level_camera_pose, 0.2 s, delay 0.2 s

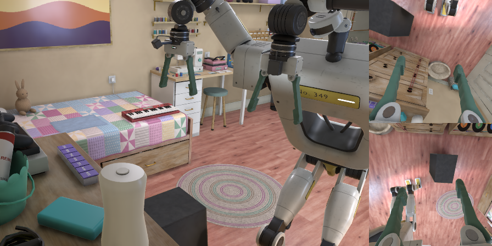R -12 293 1094, 0 100 0, -76 0 65, 124. L 260 290 853, 0 100 0, 76 0 -64, 124. Camera 443, 1 36 93, 100 -4 0
R497573523500600500424500565124 L565573463500600500576500436124

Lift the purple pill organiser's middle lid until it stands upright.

R493574520499600497420501560084
